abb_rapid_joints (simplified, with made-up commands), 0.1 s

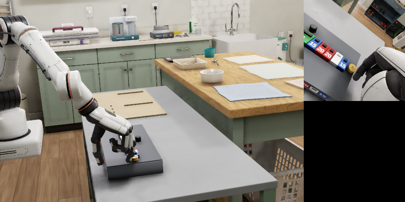R joints 63 31 86 22 61 -99, 454 -514 81, -5 0 -100, 100 -2 -5, 47, tips 22 18 176, 22 112 178, 9 62 105, -14 57 94, -30 55 85. Torso joints 405. Base. Camera 334 -1684 605, 20 94 -27, 97 -23 -5
MoveAbsJ [62.7,30.7,86.1,21.8,61.1,-99.2], v10, fine, tool0;
g_MoveTo 47.2;
Set_thumb [21.6,18.4,176.3];
Set_index [21.8,111.8,177.7];
Set_middle [9.0,62.0,105.3];
Set_ring [-14.1,57.3,94.0];
Set_little [-30.0,55.3,84.8];
Set_torso [405.4];
Set_base [0.0,0.0,0.0];

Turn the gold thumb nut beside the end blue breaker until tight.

MoveAbsJ [59.8,34.2,80.6,20.3,61.4,-95.1], v300, fine, tool0;
g_MoveTo 47.8;
Set_thumb [21.6,18.6,176.3];
Set_index [21.7,114.8,177.7];
Set_middle [9.0,61.9,105.4];
Set_ring [-14.1,57.4,94.1];
Set_little [-29.5,55.4,84.7];
Set_base [0.1,0.0,0.0];
